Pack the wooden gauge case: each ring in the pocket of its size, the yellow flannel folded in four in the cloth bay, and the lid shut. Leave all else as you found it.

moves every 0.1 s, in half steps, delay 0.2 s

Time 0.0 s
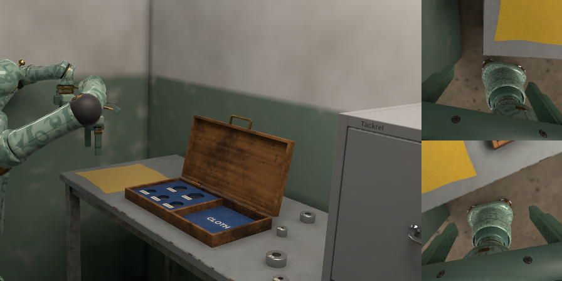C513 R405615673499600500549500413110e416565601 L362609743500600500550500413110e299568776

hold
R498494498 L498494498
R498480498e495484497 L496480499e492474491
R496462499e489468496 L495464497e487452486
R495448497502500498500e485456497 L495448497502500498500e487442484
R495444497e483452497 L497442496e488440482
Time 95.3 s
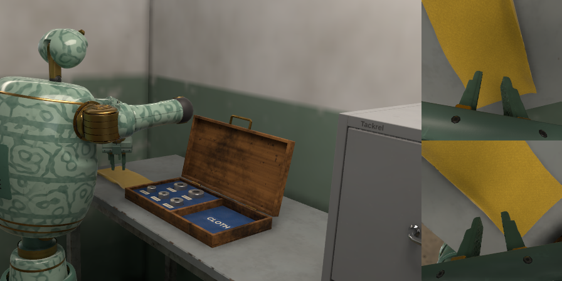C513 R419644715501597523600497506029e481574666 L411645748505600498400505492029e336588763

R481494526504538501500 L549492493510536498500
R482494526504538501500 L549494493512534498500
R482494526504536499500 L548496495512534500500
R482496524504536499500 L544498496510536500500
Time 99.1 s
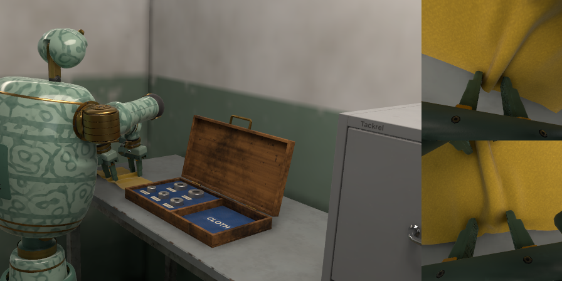C513 R410659728522596520568500427036e455575682 L433660746510599513419500559027e357601756

R500506498500500500490 L500508500500500500490
R500506498498498500490 L498508500500500500491
R500506498498498500490 L498508500500500500494
R500506498498500500491
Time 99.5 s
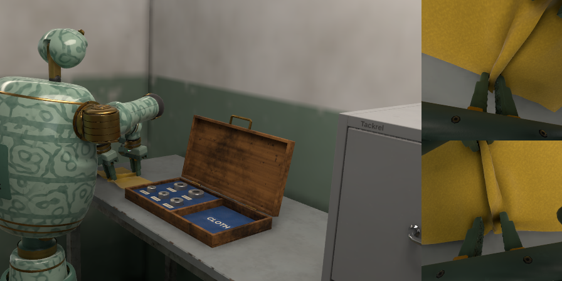C513 R410659728522595520568500427018e455575682 L433660746510599513419500559009e358601756

R500508498500500500492
R500508498500500500495
R502506498498500500500
hold
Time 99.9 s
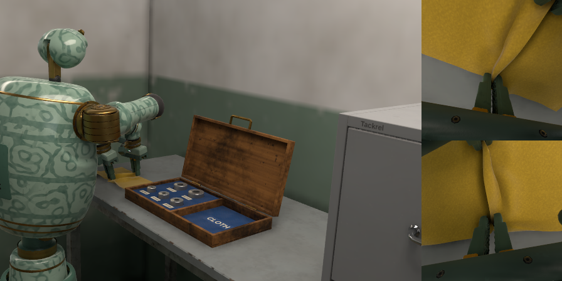C513 R410659728522595521568500427003e455575682 L433660746510599513419500559004e358601756

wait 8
R500508498
hold
R500506498
hold
hold
R500508498
hold
hold
R500506498
L500510502
hold
L498508500
R500508498
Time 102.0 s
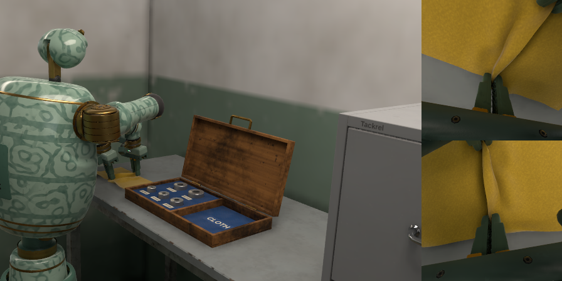C513 R410659728522595520568500427003e455575682 L433660746510599513419500559004e358601756

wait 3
R500506498
hold
hold
R500508498
hold
hold
R500506498
L500510502
hold
R500508498 L498508500
hold
hold
R498486498498496500500 L496486503
R496462501500490500500 L494462503500496500500
R491428504500484500500 L491430506500492500500
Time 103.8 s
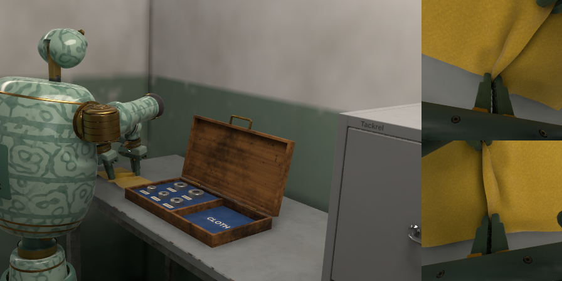C513 R410659728522595520568500427003e455575682 L433660746510599513419500559004e358601756

R486404503500480500500 L483408505498490500500
R485396505502478498500 L474396511498490500500
R481398506502478498500 L466394517498490502500
R479400506500480500500 L459396522498490502500
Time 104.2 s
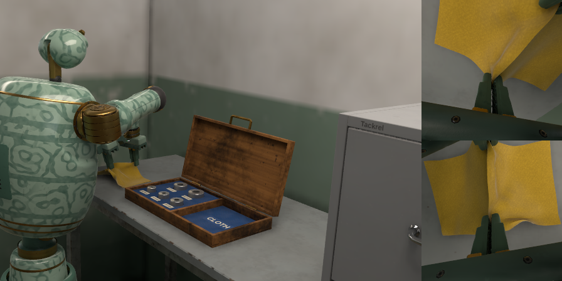C513 R408642729519595523577500436003e457563680 L430644747509599513416501554004e355589760

R479402506500480500500 L454400525498490502500
R477408506500480500500 L452404525498490502500
R479414506500482498500 L453410523498490502500
R483432505500486498500e493476493 L463430519500492502500
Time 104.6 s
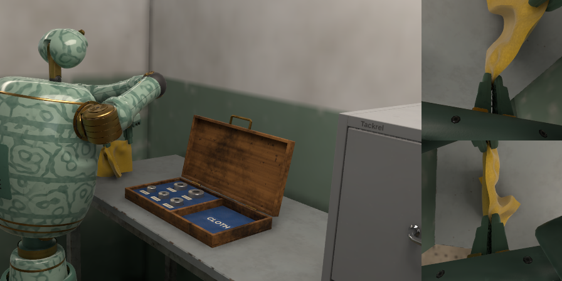C513 R405624730516595526585500447003e456554678 L423625752507599513413500548004e349577762

R486454503500490500500 L474452513500494500500
R494478501 L487474507
hold
hold
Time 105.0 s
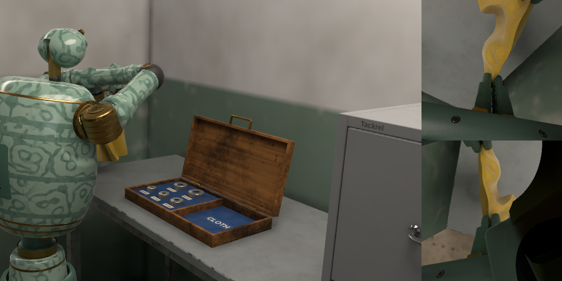C513 R401608731513595527590500457003e454547676 L415609756507599513410500543004e341566763

hold
hold
hold
hold
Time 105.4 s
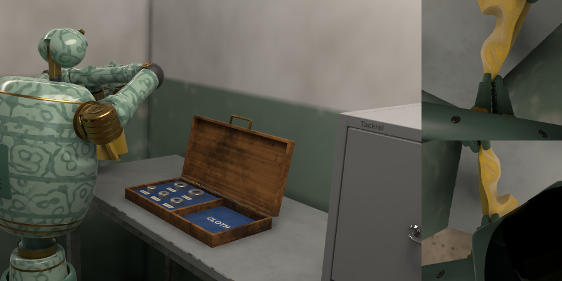C513 R401608732513595527590500457003e454547676 L414608756506599513410500543004e341566763

hold
hold
B499496497
B498487491
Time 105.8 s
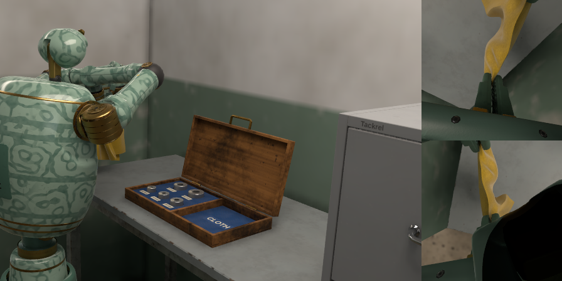C513 R401608732513595527590500457003e454547676 L414608756506599513410500543004e341566763

B497477483
B495468476
L505498495500500502500 B494460470
B493453466
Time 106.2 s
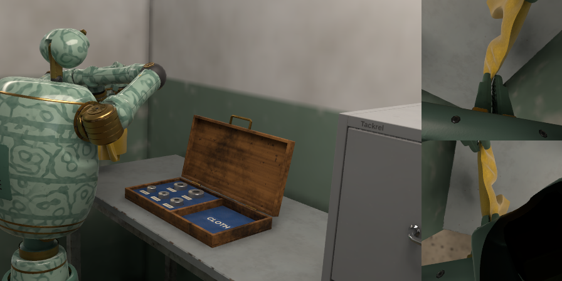C513 R409608725515595527589499454003e462547666 L423608750507599512411501546004e353566757

B491448462
B490444458
B490442457
B490442457
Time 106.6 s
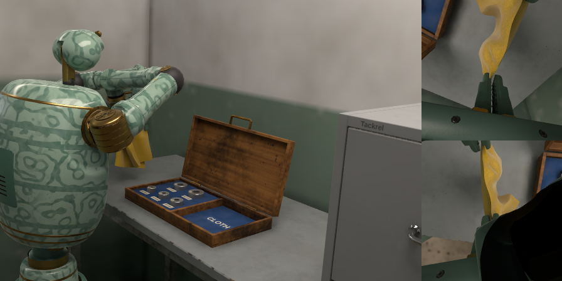C513 R429608708517595525584499446003e475547646 L446609731507599511416500554004e374566745

B490443458
B491446460
B492451464
B493457468
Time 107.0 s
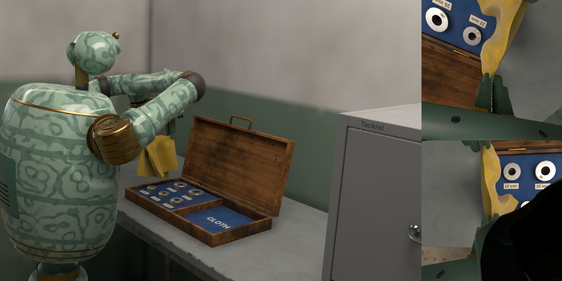C513 R457608676520595523576500435003e495547604 L477608696509599511424500566004e412566719

B495465474
B496474481
B497484488
hold
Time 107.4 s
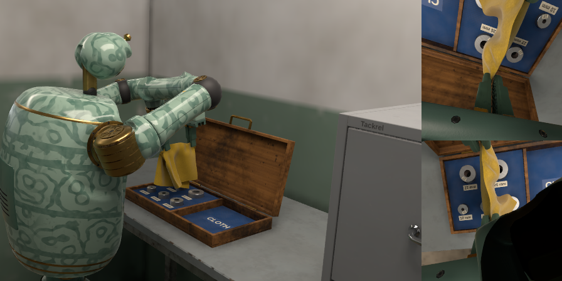C513 R471608655522595521570500429003e502547586 L493608674509599510430499572004e426566705

hold
hold
hold
hold
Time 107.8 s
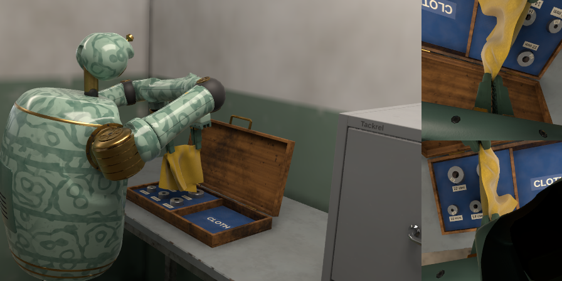C513 R474608650522595521569500427003e504547580 L496608668510599510432500573004e431566701

hold
R498500500
hold
hold
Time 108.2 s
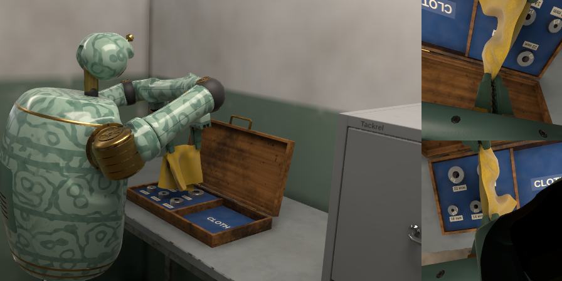C513 R474608651522595521569500427003e504547580 L496608669510599510432500573004e431566701

hold
R503516493 L504516491
R509534484 L509534484
R519548474 L519550474
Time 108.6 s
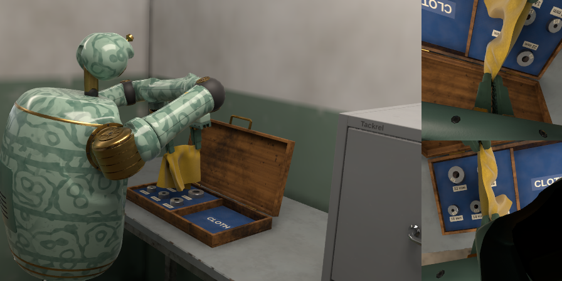C513 R474608651522595521569500427003e504547580 L496608669510599510432500573004e431566701

R526554465502502500500 L526556465
R531556458 L531556458
R532550453500500500500 L534550453
R537546450 L537544450
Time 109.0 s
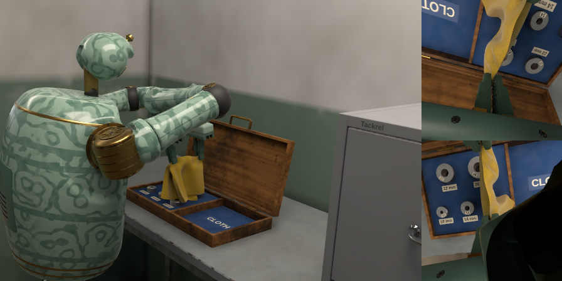C513 R479619645523595521568500427003e511553575 L501620662510599510432500573004e438573697

R541542449 L539540450
R541538447e538528452 L541538447
R539538448e539534448 L541538447
R541538447 L541538447
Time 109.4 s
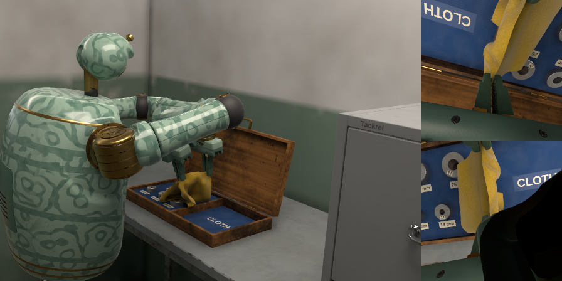C513 R487629634523595521568500427003e520559565 L509630652509599510432499573004e448579689

R541538447 L541538447
R541538447 L541538447
R539540448 L539540448
R539542450 L539540450
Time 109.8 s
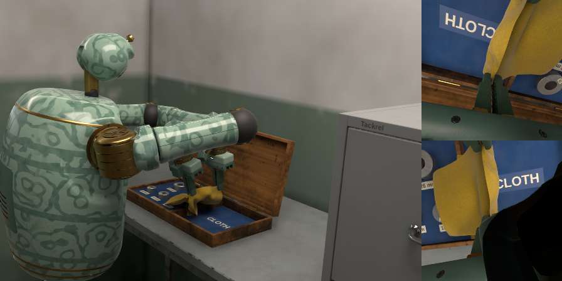C513 R495637624523595522568500427003e525564556 L517637642509599510432499573004e455583681

R539542450 L542540451
R539542450 L541540449
R538540452 L538540452
R531534460 L531534460
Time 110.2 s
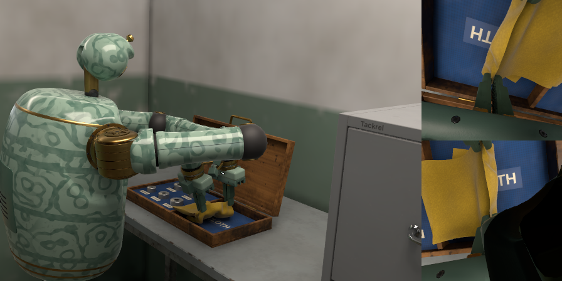C513 R505647612523595521568500427003e531573540 L527647630509599510432499573004e464591664

R523524471 L523524471
R512512486 L512512486
hold
hold
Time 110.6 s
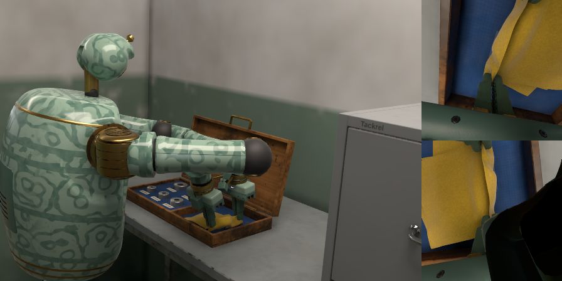C513 R511653605523595521568500427003e532577532 L533654622509599510432499573004e467593656

L500498500500500498500
R500498498 L500498500
hold
R500500498 L500498500
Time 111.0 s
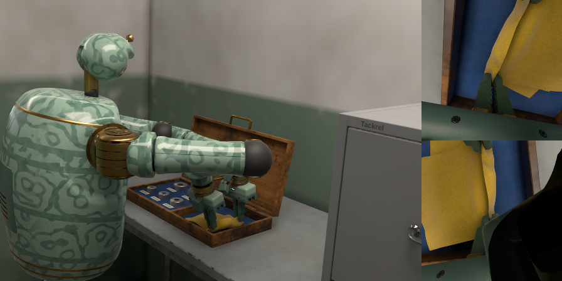C513 R511654604523595521568500427003e532578532 L533654622510599510432500573004e467594655

R507500493 L507500493
R513502485 L515500485
R517502483 L519500480
R517502483 L517500483
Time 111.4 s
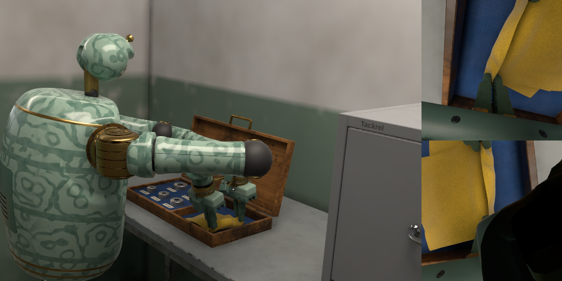C513 R512654603523595521568500427003e532578530 L534654621510599510432500573004e467594654

R510500490 L508500490
L502500498
L500500500
hold
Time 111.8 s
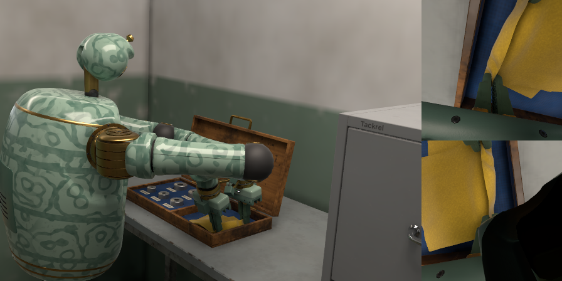C513 R515654600523595521568500427003e532578526 L537655618510599510432500573004e469594648

hold
hold
R500480500 L500478500
R500456500 L500456502
R500432500 L500432502
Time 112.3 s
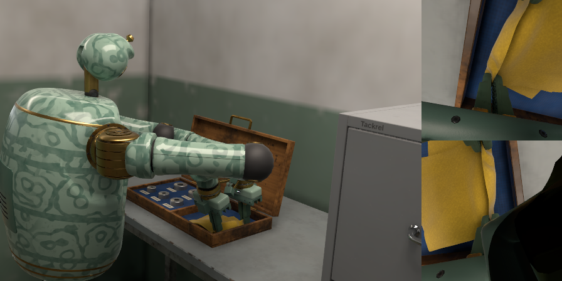C513 R515654600523595521568500427003e532578526 L537655618510599510432500573004e469594648

R498416502 L500416502
R500406502 L500406502
R500404502 L500404502
R500406502 L501406504
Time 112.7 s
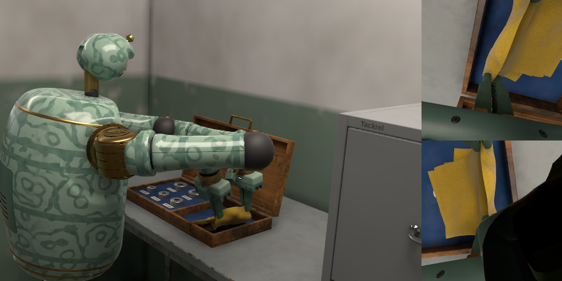C513 R516641601523595521568500427003e531569524 L538642618511599510432500573004e470587650

R500412502500500500500 L500410502
R500430502 L500428502500502502500
R500450502 L500450500
R500474502 L500476500
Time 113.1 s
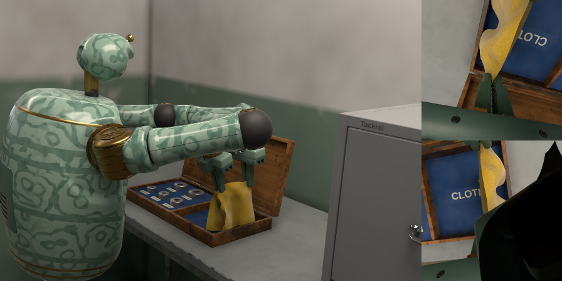C513 R516621601523595521568500427003e529556522 L538621619511599510432500573004e470576649

hold
hold
L498498500
hold
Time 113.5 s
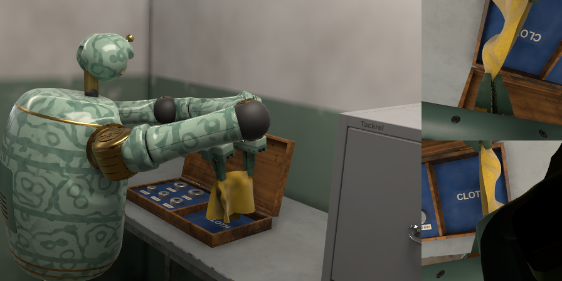C513 R516614601523595521568500427003e527552521 L539615619510599509432500574004e470572648

hold
B500498500
B502488500
B505473500
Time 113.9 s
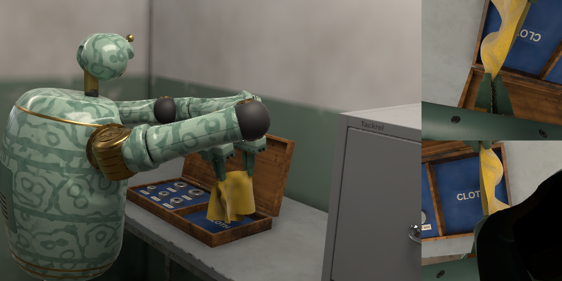C513 R516615601523595521568500427003e527552521 L538615619510599510432500574004e470572648

R503500493502500500500 B507461500
B507457500
B506460500
B505469500
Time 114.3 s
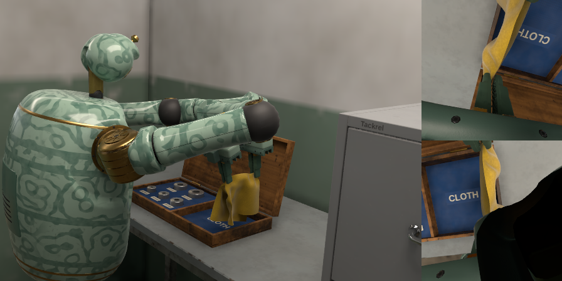C513 R523615594523595521568500427003e534552513 L545615612510599509432500574004e477572641

B503484500
hold
hold
hold
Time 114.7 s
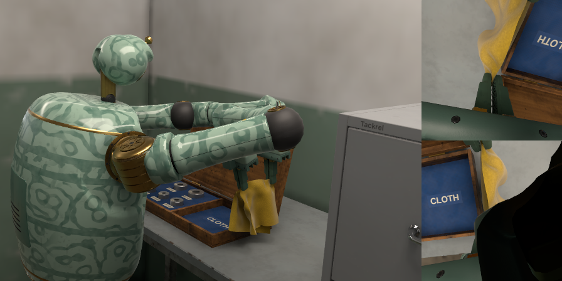C513 R532615582523595522568501427003e542552503 L554615600509599510432499574004e485572630

hold
hold
hold
hold
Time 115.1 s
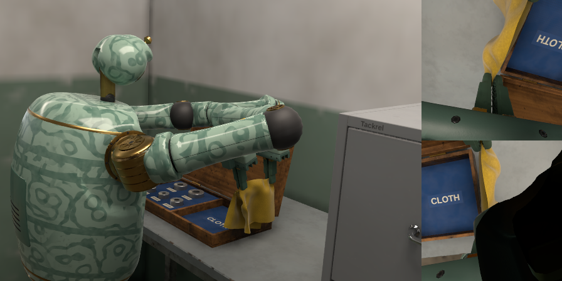C513 R531615583523595522568500427003e542552503 L553615601510599510432500574004e485572630

hold
hold
hold
hold
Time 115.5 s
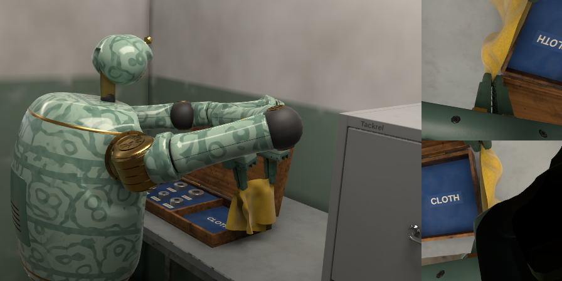C513 R531615583523595522568500427003e542552503 L553615601510599509432500574004e485572630

hold
R491512508 L491512508
R483528519 L483528519
R475542531 L473542532
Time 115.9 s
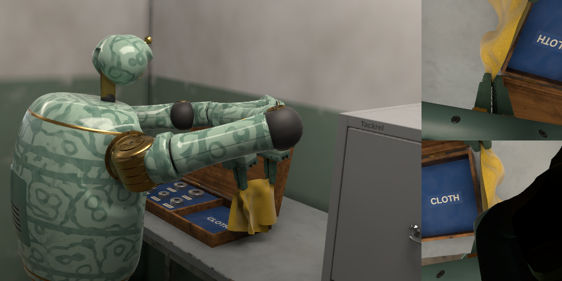C513 R531615583523595522568500427003e542552503 L553615601510599509432500574004e485572630

R469548539 L469548539
R463548542 L465548543
R462546544 L464546546
R462544546 L462544546500498500500
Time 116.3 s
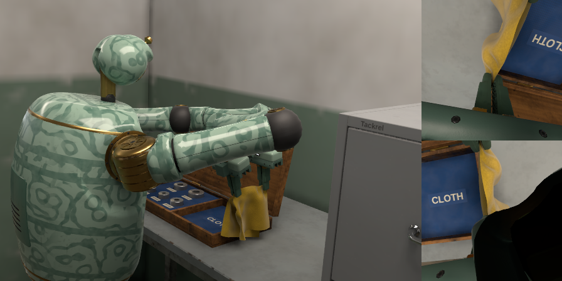C513 R526623589523595522568500427003e543555512 L548623607510599510432500574004e483577641

R460542548498500502500 L460544546
R460540548 L458542549500500500500
R460538548 L458540549
R460540548 L460540548
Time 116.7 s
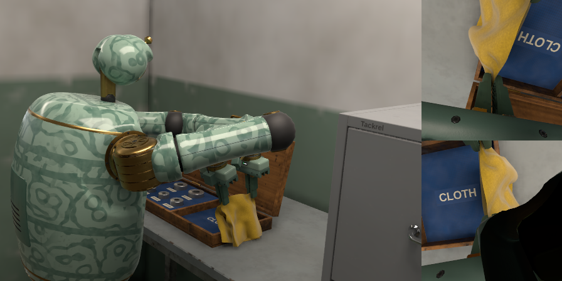C513 R518633599523595521568500427003e542560528 L540633617510599510432500573004e476584654

R460540548 L462540548
R460540546 L460540548
R460542546 L460540548
R460542546 L460542548
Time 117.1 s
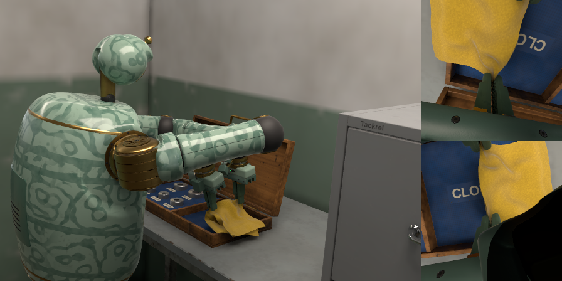C513 R510642610523595521568500427003e538565543 L532642627510599509432500573004e468591665

R464538546 L464540546
R469532539 L469532539
R477524527 L477522527
R488512512 L488512512
